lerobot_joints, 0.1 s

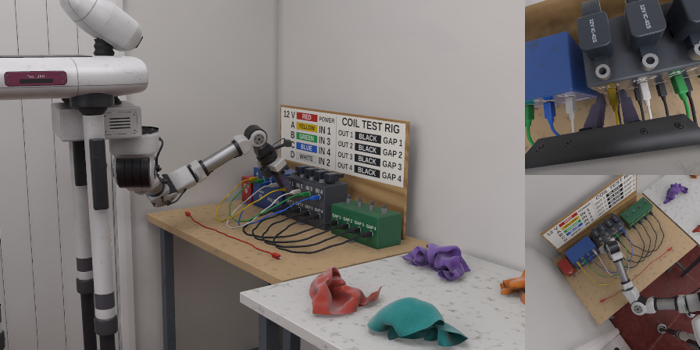R joints -69 65 59 92 128 87 -17, 831 312 120, 54 11 -83, 20 -98 0, 26. Torso joints 620. Base. Camera -157 -1825 617, 38 90 -19, 92 -39 0
{"j1.pos": -69.5, "j2.pos": 65.1, "j3.pos": 58.8, "j4.pos": 92.1, "j5.pos": 128.5, "j6.pos": 86.9, "j7.pos": -17.3, "grip.pos": 24, "t1.pos": 619.8, "forward.pos": 0.0, "left.pos": 0.0, "turn_left.pos": 0.0}

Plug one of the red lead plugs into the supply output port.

{"j1.pos": -69.8, "j2.pos": 65.4, "j3.pos": 58.5, "j4.pos": 92.7, "j5.pos": 128.0, "j6.pos": 87.6, "j7.pos": -17.4, "grip.pos": 24, "t1.pos": 619.8, "forward.pos": 0.2, "left.pos": 0.0, "turn_left.pos": 0.0}
